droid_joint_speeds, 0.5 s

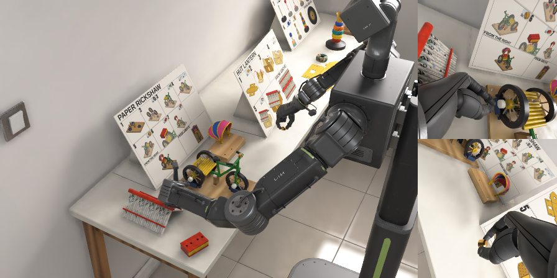R joints 35 79 -78 127 19 -39 50, 381 -272 832, 4 -10 -99, 90 44 -1, 4, tips 12 28 104, 13 53 105, 5 37 56, -9 35 50, -18 34 45. L joints 37 46 -52 70 109 -48 28, 545 200 838, -23 -88 -41, -85 -2 52, 0, tips 9 -37 103, 17 -42 105, 5 -37 57, -8 -35 51, -18 -33 46. Torso joints 760. Base. Camera -133 1268 1984, 39 -70 -60, -88 -48 0

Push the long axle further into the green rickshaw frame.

[0.05, -0.45, 0.14, -0.09, 0.36, -0.20, 0.38, 1.00, -0.001, 0.005, -0.001, 0.001, -0.006, -0.001, 0.000, 0.000, -0.002, 0.002, 0.002, -0.002, 0.000, 0.000, 0.000, 0.01, -0.02, 0.00, -0.04, 0.01, -0.02, -0.02, 1.00, 0.000, 0.000, 0.000, 0.000, 0.000, 0.000, 0.000, 0.000, 0.000, 0.000, 0.000, 0.000, 0.000, 0.000, 0.000, 0.000, 0.000, 0.000, 0.000]
